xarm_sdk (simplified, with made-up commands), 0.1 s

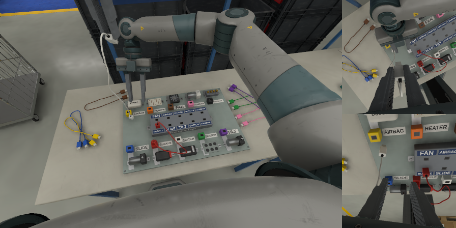R 530 60 169, -51 12 -85, -24 -97 1, 44. L 532 75 450, 0 0 -100, -38 -93 0, 19. Base. Head -11 57. Camera 126 -11 645, 53 -10 -84, -19 -98 0
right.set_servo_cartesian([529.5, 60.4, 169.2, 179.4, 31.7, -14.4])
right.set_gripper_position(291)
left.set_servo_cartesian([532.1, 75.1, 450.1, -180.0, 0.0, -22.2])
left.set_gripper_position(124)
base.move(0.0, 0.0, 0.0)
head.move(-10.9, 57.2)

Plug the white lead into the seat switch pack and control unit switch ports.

right.set_servo_cartesian([532.6, 81.1, 138.2, 179.8, 31.9, -14.9])
left.set_servo_cartesian([531.2, 74.6, 425.2, -180.1, 0.0, -22.1])
left.set_gripper_position(0)
base.move(0.0, 0.1, 0.0)
